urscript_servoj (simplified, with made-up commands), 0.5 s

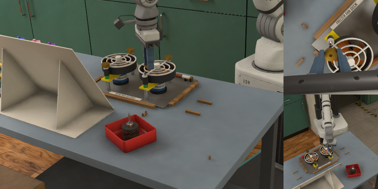R joints 14 23 97 0 60 -168, 576 -128 132, 1 0 -100, -44 -90 -1, 25. Torso joints 433. Base. Camera 1481 894 699, -58 -68 -44, -74 67 -7
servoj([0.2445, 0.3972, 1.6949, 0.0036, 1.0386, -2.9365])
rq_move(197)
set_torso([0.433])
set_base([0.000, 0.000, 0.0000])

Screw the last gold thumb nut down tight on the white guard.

servoj([0.2496, 0.4347, 1.6459, 0.0038, 1.0503, -2.9399])
rq_move(255)
